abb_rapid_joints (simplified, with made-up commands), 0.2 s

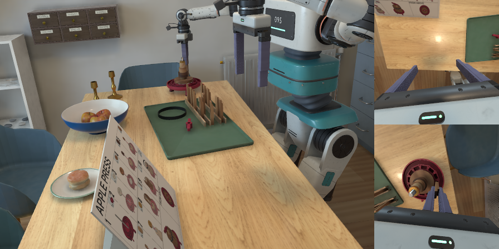R joints 55 93 -62 59 -84 85 0, 293 -734 152, 0 1 -100, -56 -83 -1, 12. L joints 117 60 -90 101 108 -110 44, 420 319 356, 0 0 -100, 0 -100 0, 128. Torso joints 376. Base. Camera 863 1198 640, -25 -88 -40, -95 30 -6
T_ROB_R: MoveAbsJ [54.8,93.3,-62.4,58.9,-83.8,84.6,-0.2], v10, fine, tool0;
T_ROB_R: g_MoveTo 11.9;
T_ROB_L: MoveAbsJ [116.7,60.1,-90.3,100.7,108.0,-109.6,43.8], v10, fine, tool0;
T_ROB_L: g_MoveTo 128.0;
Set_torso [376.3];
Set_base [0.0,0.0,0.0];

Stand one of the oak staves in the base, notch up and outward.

T_ROB_R: MoveAbsJ [54.0,93.5,-63.3,59.9,-83.0,82.7,0.0], v40, fine, tool0;
T_ROB_R: g_MoveTo 0.0;
Set_base [-0.1,0.0,0.0];
